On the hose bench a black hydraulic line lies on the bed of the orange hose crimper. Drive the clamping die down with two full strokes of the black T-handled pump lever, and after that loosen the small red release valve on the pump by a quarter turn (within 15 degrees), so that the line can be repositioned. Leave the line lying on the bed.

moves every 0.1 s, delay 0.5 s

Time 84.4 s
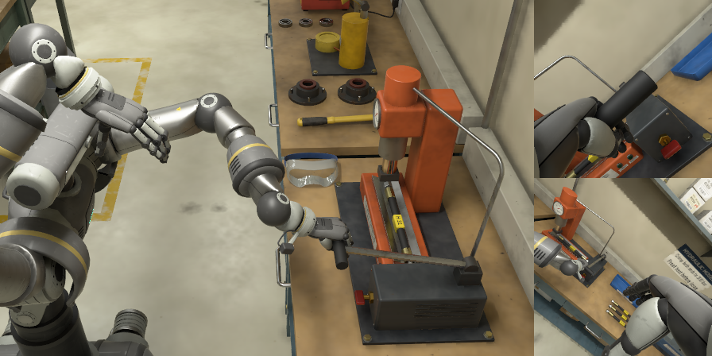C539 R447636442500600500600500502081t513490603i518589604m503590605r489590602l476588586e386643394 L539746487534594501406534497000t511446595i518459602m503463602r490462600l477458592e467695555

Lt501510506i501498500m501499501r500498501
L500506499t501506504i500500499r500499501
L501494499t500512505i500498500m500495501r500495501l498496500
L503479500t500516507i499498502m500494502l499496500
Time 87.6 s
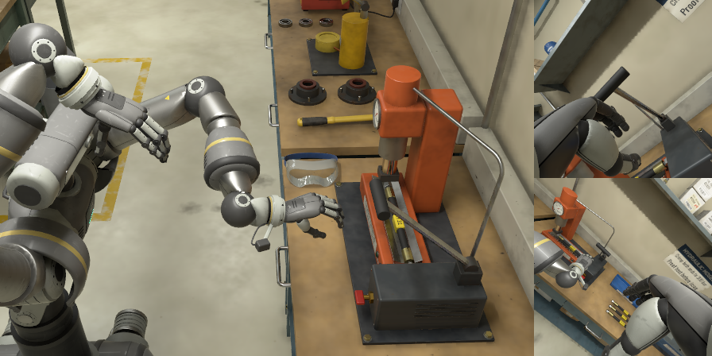C539 R447636442500600500600500502081t513490603i518589604m503590605r489590602l476588586e386643394 L531722482567573513428568489031t513482604i518439605m503439605r489439602l477438592e465683546

L511549496501497491500i500499500e496534463
L511546497501497493500e495538468
L511537499e495532478
L510526500500500499500e495523488
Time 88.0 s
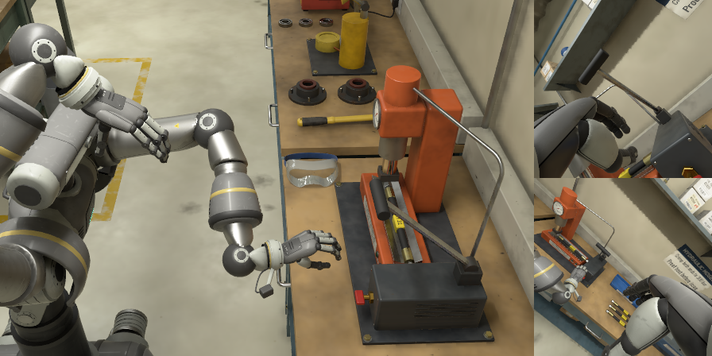C539 R447636442500600500600500502081t513490603i518589604m503590605r489590602l476588586e386643394 L534745480578560519442580487023t513477604i518442605m503441605r489440602l477438592e469699533

L505513500e497512495
hold
hold
hold
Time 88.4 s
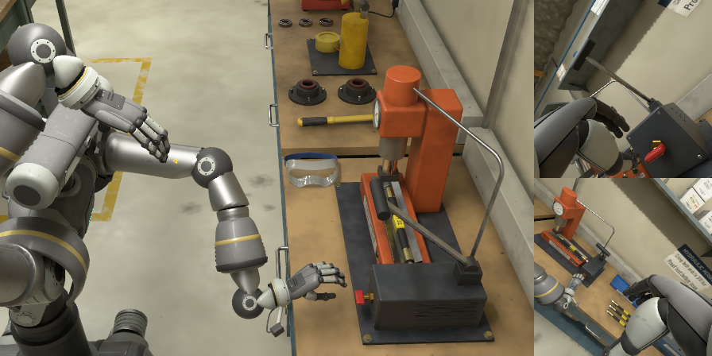C539 R447636442500600500600500502081t513490603i518589604m503590605r489590602l476588586e386643394 L539765479584549523453587487029t513481604i518440605m503440605r489440602l477438592e467714519

hold
hold
L511500501t500499500i500501500r500502500l500502500
L522501502t500492499i500505499m500502499r500505500l500505500
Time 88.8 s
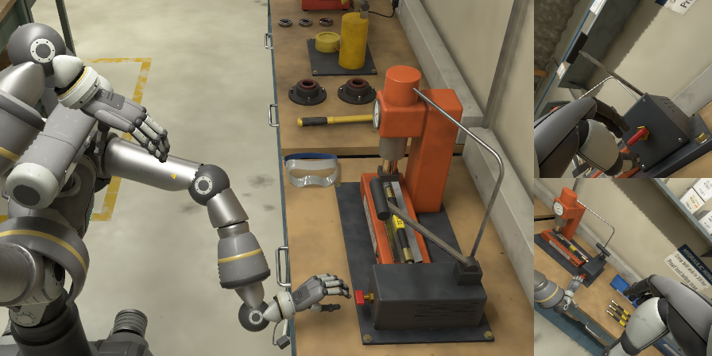C539 R447636442500600500600500502081t513490603i518589604m503590605r489590602l476588586e386643393 L541770478584549523453587487029t513481604i518440605m503440605r489440602l477438592e466717518

L522502501t500499500i500502500m500502500r500501500l500501500
L516502500501500500500t500497500i500504500m500505500r500502500l500503500
L510500500t500497500i500504500r500504500l500505500
L505501500t500497500i500505500m500505500
